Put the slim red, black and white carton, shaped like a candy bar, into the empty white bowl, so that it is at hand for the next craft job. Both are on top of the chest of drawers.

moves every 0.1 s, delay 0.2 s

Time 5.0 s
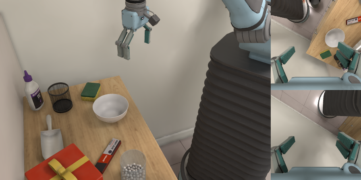C538 R623607552500600500438500421120e673516541 L499604435500600500438500421120e541525398

hold
L499500499500501500500
L496501493499504501500
L491503484497508502500
L485506473495514504500
L479509462493519506500
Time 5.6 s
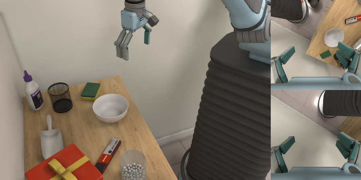C538 R623607552500600500438500421120e673517541 L497604432499600498434498425120e540527395

L473513452491523507500
L469517444487527508500
L467521440483528508500
L466524438480528508500
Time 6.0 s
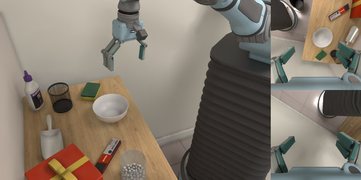C538 R623607552500600499438499421120e673517541 L487610413488599490414485451120e538539381

L467527439477527507500
L470531440474526506500
L475534443472523503500
Re499499499 L483534452471519501500e501564492
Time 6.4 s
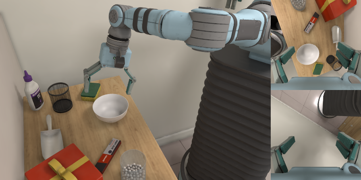C538 R623607552500600499438499421120e673517541 L472623385471590468405469500120e537563369

L490533460471516499500e503567498
L497531470473513497500
L503527479475509495500
L507524486478506493500
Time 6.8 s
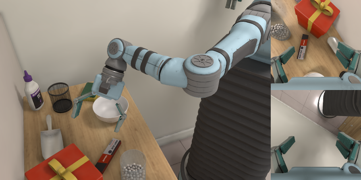C538 R623607552500600500438500421120e673517541 L468635371465577448407476528120e538589367

L509520493481504493500
L509516497485503494500
L508511500489502495500
L506507500492501496500
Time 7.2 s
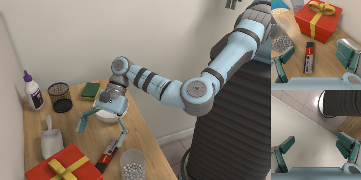C538 R623607552500600500438500421120e673517541 L471644367467564431408496539120e540608374

hold
hold
hold
L505506497500500500460
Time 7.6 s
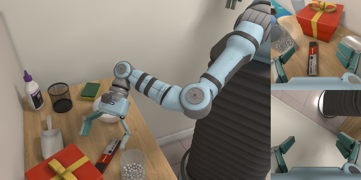C538 R623607552500600500438500421120e673516541 L472645368469562428408500540120e540612376

L509513494500501500460
L508518493500501500460
L504519495500500500460
L501517497500500500460
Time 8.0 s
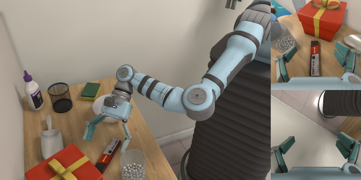C538 R623607552500600500438500421120e673517541 L475650366468561428409500541093e543612373

L500513498500500500476
L500507500
hold
hold
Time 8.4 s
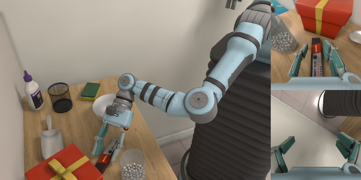C538 R623607552500600500438500421120e673517541 L475656365468561428409500541049e544615375

L500500500500500500479
hold
L500500500
hold
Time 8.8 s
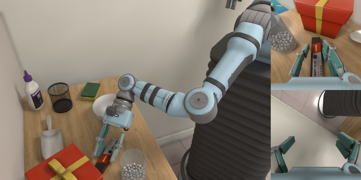C538 R623607552500600500438500421120e673516541 L475656365468561428409500541030e544615375

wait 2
L501496502501502498500
L501493506501505495500
L501489509502507493500
L501486512502508491500
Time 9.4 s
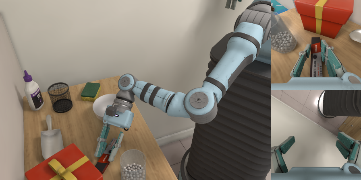C538 R623607552500600500438500421120e673516541 L475655365468562429409502542030e544613374

L500483518503511490500
L499480523504514489500
L498479527505515490500
L497479529505515491500
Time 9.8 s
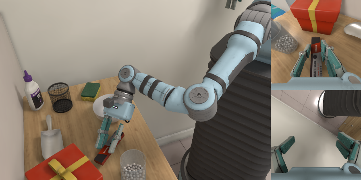C538 R623607552500600500438500421120e673516541 L475648373466570437419512557030e541606371

L496479531506516493500
L496480532507517494500
L496481534508517495500
L497483536509517495500
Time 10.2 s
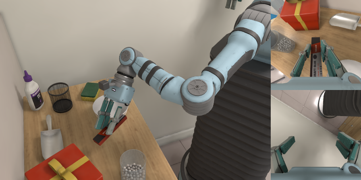C538 R623607552500600500438500421120e673516541 L474640384462577449433515573030e538601371

L499486537509516496500
L501489539509517496500
L503493537509516496500
L505496535509514496500
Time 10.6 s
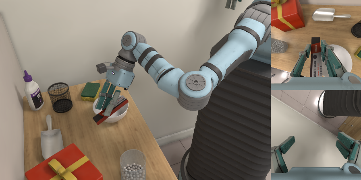C538 R623607552500600500438500421120e673516541 L474633401457586471456509589030e536600374

L505498528508511497500
L504500520506508498500
L502500511503505498500
hold
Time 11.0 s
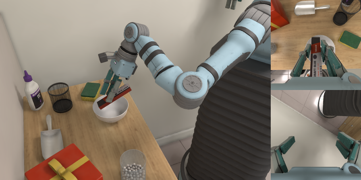C538 R623607552500600500438500421120e673516541 L475632411458589485470502596030e535602376

L500500501501500500500
hold
hold
L500512500
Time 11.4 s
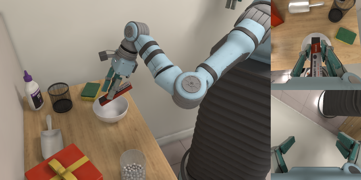C538 R623607552500600500438500421120e673516541 L476632413458590488473500596030e535602376

L499525500
L499531500
L499529501
L499524501
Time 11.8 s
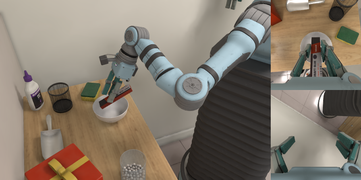C538 R623607552500600500438500421120e673517541 L475639413458590488473500596030e537606376

L500516500
L501508500
L501503500
hold
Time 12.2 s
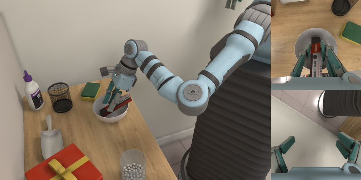C538 R623607552500600500438500421120e673517541 L475648413458590488473500596030e539610377

L500500500500501500500
hold
hold
L500499500500500500514
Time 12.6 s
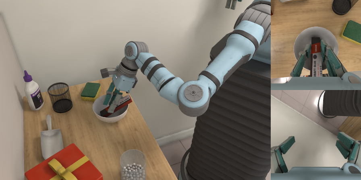C538 R623607552500600500438500421120e673517541 L475648413458590489474500596030e539610376

hold
hold
hold
L501498500
